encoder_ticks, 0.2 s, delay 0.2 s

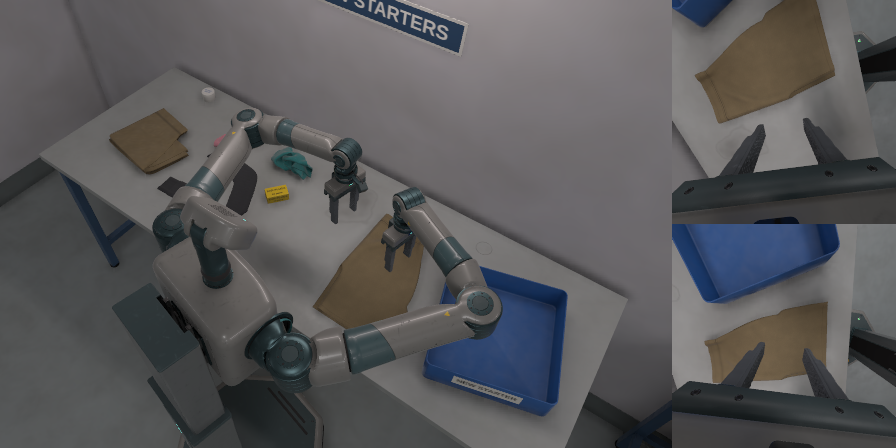R joints 97 32 -89 108 -83 93 -14, 565 -121 257, 0 0 -100, -100 0 0, 70. L joints 92 32 -81 108 94 -99 -13, 564 119 259, 0 -1 -100, -100 0 0, 70. Torso joints 755. Base. Camera -207 -659 1565, 43 45 -78, 74 -67 2
3155,2412,1034,3276,1104,3102,1890,70,3089,2408,1127,3276,3121,926,1898,70,755,0,0,2048

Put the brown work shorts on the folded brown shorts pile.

3155,2411,1034,3276,1104,3102,1891,70,3089,2409,1127,3277,3121,926,1897,70,755,12,-102,2143
